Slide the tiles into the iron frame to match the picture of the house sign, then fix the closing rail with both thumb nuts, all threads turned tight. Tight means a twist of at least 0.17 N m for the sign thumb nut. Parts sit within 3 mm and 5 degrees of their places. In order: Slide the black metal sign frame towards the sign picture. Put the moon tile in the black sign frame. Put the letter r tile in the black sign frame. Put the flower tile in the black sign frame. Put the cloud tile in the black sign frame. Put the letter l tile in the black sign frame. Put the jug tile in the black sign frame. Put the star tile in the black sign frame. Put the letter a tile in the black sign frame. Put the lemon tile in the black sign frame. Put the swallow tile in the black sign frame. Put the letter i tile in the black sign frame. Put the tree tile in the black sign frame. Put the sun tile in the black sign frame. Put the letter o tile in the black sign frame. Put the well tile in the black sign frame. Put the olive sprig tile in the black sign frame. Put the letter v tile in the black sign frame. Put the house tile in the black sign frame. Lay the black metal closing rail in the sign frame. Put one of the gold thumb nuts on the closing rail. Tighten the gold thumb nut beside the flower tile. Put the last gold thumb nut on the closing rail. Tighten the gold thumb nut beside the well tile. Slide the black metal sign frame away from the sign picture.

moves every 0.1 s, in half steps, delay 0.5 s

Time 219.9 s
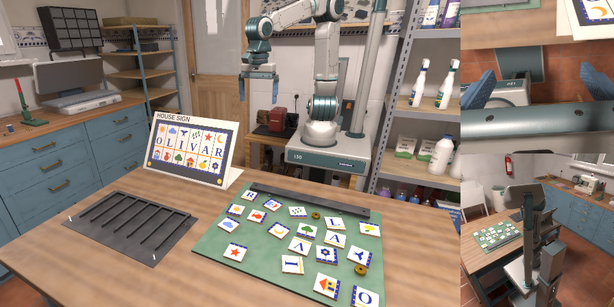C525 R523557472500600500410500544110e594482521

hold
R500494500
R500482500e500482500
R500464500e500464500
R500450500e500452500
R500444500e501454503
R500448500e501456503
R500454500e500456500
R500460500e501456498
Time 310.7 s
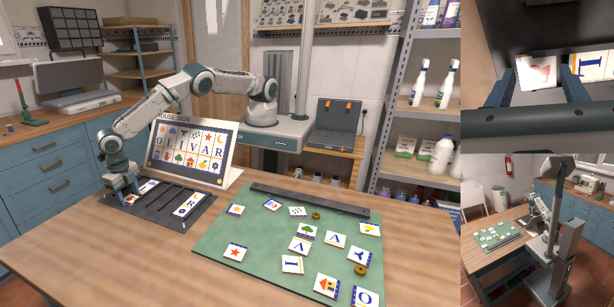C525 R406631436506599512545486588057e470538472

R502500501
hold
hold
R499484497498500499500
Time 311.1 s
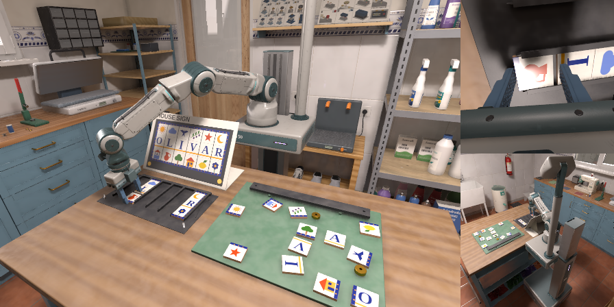C525 R407631439507599513545485588057e471534472

R498468495496500500500
R501448487489500506500
R512440481483500510500
R534446466483498510500
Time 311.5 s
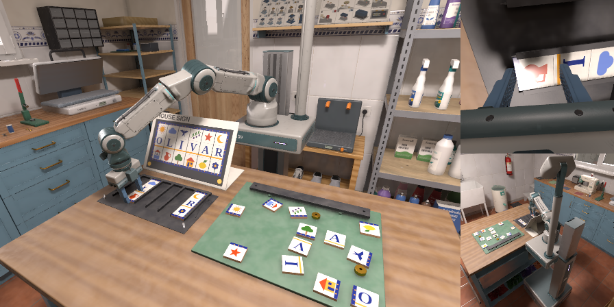C525 R408631439507599513545485588057e471534472

R559464453486498507500
R582484432
R598494422
R606500417
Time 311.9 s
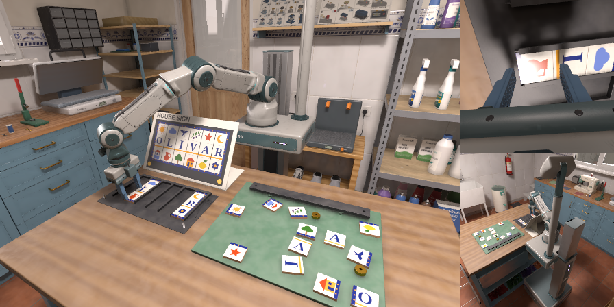C525 R408623437503600506546493589057e474524474

R608500417500498500500
R607500419
R607500419500498500500
R608500417
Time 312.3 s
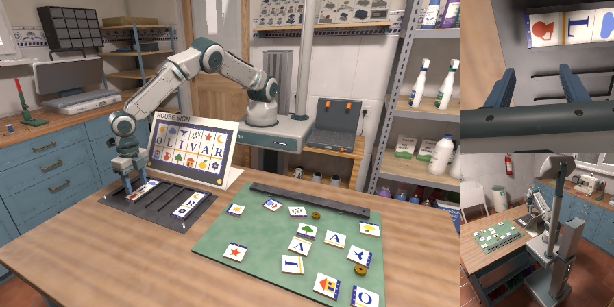C525 R423618425500600500545500589057e484515470

R608500417500498500500
R608500417
R606500418
R606500418501498498500
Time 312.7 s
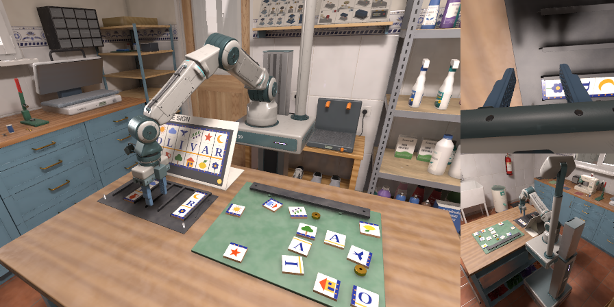C525 R442618411500600500544500590057e497514463

R607500419
R607500419498498499500
R604502422498498499500
R586508434
